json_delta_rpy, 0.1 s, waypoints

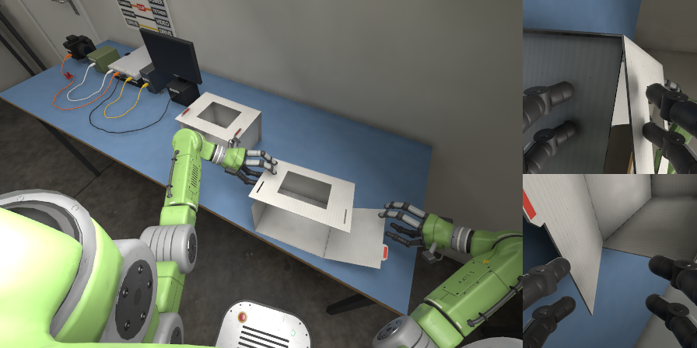R 462 -277 134, 38 70 -60, 26 54 80, 62, tips 18 -39 147, 18 39 147, -18 39 147, -18 -39 147. L 515 109 169, 14 -89 -44, 7 -43 90, 57, tips 18 36 147, 18 -36 146, -18 -36 147, -18 37 147. Base. Camera 103 18 756, 56 15 -81, 26 -97 0

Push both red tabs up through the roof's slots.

{"right": {"position": {"x": 5.5, "y": 22.9, "z": -24.4}, "rotation": {"roll": -1.4, "pitch": -0.1, "yaw": -0.4}, "grip": 0.50, "thumb": {"thumb_x": 0.0, "thumb_y": -0.3, "thumb_z": 0.0}, "index": {"index_x": 0.0, "index_y": 0.3, "index_z": 0.0}, "middle": {"middle_x": 0.0, "middle_y": -0.6, "middle_z": -0.8}, "ring": {"ring_x": 0.0, "ring_y": -0.4, "ring_z": -0.2}}, "left": {"position": {"x": -0.1, "y": 0.6, "z": -0.1}, "thumb": {"thumb_x": 0.0, "thumb_y": -0.2, "thumb_z": 0.0}, "index": {"index_x": 0.0, "index_y": 0.3, "index_z": 0.0}, "middle": {"middle_x": 0.0, "middle_y": 0.3, "middle_z": 0.0}, "ring": {"ring_x": 0.0, "ring_y": -1.7, "ring_z": 0.0}}, "base": {"forward": 0.6, "left": -0.1, "turn_left": 0.1}}
